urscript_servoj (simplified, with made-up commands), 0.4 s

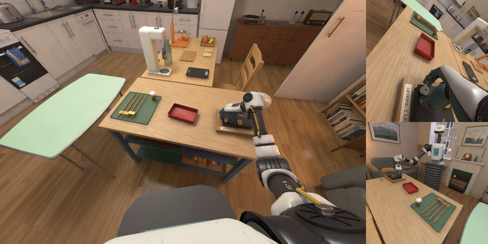R joints 29 30 85 56 -86 -46, 534 -350 840, 0 -1 -100, 68 73 0, 33, tips 15 23 124, 24 71 125, 6 71 125, -9 40 64, -21 39 58. Torso joints 331. Base. Head -8 49. Camera 91 -16 1425, 61 -8 -78, -13 -99 0
servoj([0.5000, 0.5279, 1.4803, 0.9801, -1.5016, -0.8017])
rq_move(167)
set_thumb([0.015, 0.023, 0.124])
set_index([0.024, 0.071, 0.125])
set_middle([0.006, 0.071, 0.125])
set_ring([-0.009, 0.040, 0.064])
set_little([-0.021, 0.039, 0.058])
set_torso([0.331])
set_base([0.000, 0.000, 0.0000])
set_head([-0.1335, 0.8541])

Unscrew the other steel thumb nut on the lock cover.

servoj([0.3344, 0.3569, 1.7175, 0.2962, -1.3515, 0.1170])
rq_move(166)
set_middle([0.006, 0.070, 0.125])
set_ring([-0.009, 0.041, 0.065])
set_little([-0.021, 0.039, 0.059])
set_base([0.000, 0.000, -0.0001])
